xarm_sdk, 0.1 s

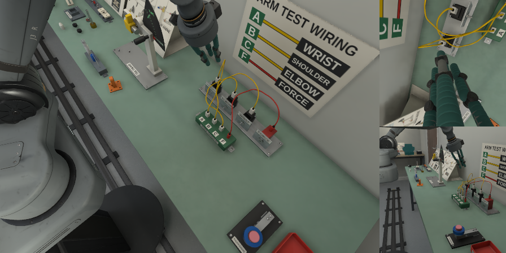R 651 74 240, 44 -2 -90, -50 -84 -22, 28. Base. Camera 231 -270 706, 33 36 -87, 75 -67 1
arm.set_servo_cartesian([650.9, 74.3, 240.1, -166.2, -22.2, -36.0])
arm.set_gripper_position(188)
base.move(0.0, 0.0, 0.0)

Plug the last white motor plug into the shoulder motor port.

arm.set_servo_cartesian([618.7, 76.4, 275.2, -166.5, -21.8, -35.9])
base.move(0.0, 0.1, 0.0)
